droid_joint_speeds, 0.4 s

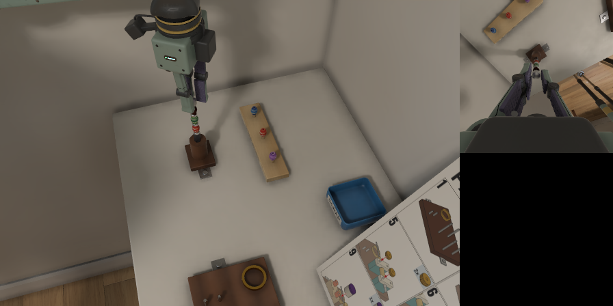R joints -55 116 79 99 62 96 -163, 700 0 973, 0 0 -100, -90 -43 0, 18. Torso joints 582. Camera 401 -405 1495, 40 43 -81, 70 -72 -4

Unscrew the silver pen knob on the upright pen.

[0.02, -0.07, -0.05, 0.00, 0.06, 0.06, 0.49, 0.76, 0.000]
